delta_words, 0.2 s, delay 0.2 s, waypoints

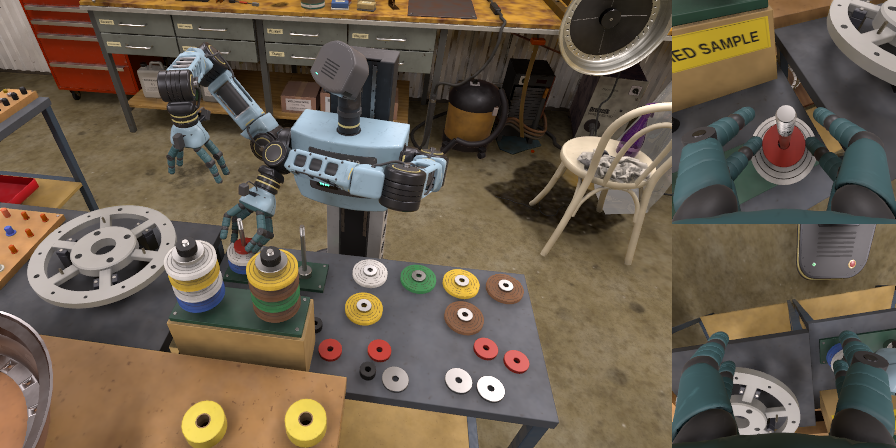R -343 625 898, 0 100 0, 96 0 -29, 112, tips 19 -66 131, 19 66 131, -19 66 131, -19 -66 131. L -222 717 735, -41 64 -65, -85 0 53, 60, tips 19 38 131, 19 -38 131, -19 -33 131, -19 33 131. Base. Camera 1610, 0 67 74, 100 -1 0

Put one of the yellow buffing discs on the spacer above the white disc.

R right 1 tipaway 0 L right 1 up 5 away 2 tipaway 0 open 1t500500500i500499500m500495500r500505500 B500499500
